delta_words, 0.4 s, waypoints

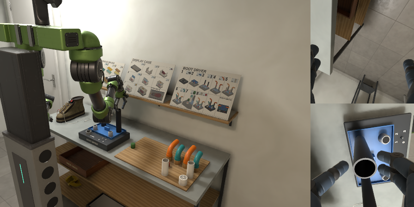R -246 638 1590, -6 100 -5, -60 -7 -80, 44, tips 0 -30 144, 12 31 146, -12 32 146. L -810 773 1516, -21 90 38, -35 29 -89, 126, tips 0 75 145, 12 -74 147, -12 -74 147. Base. Camera 1700, 1 35 94, 100 -4 0

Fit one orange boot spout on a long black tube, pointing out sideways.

R right 134 down 2 near 84 tipaway 2 cw 24 open 4t500497500i500503500m500501500 L right 1 near 1 tipaway 0 B500500500
